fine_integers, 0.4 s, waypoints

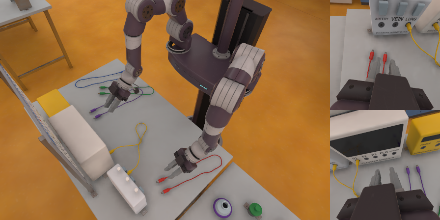R 518 -192 159, 76 0 -65, -1 -100 -1, 28. L 497 216 67, 69 -22 -69, -30 -95 0, 28. Base. Camera 745 424 966, -42 -42 -80, -73 68 2
51805,-19203,15900,-28511,159,-13042,2752,49713,21606,6722,27418,-4229,11836,2785,0,0,0

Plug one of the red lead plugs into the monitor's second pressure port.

47480,-29119,18788,-28631,151,-12837,2752,50117,21334,6131,27425,-4223,11838,2785,5,2,0
